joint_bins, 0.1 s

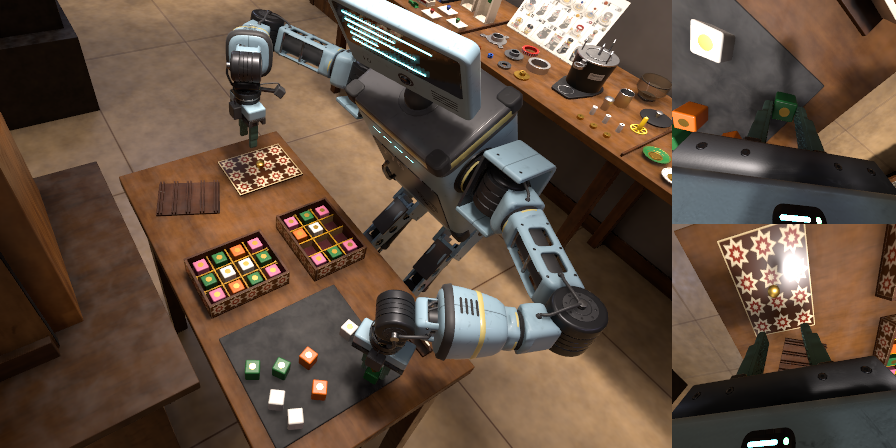R joints 132 68 -85 125 101 -100 60, 413 -308 148, 0 0 -100, 3 100 0, 45. L joints 128 67 -99 109 91 -86 66, 481 368 49, -1 -1 -100, -42 91 0, 31. Torso joints 336. Base. Camera 880 624 968, -45 -50 -74, -82 57 11

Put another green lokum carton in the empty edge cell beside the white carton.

128 128 128 128 128 128 128 105 128 128 128 128 128 128 128 66 128 128 128 128
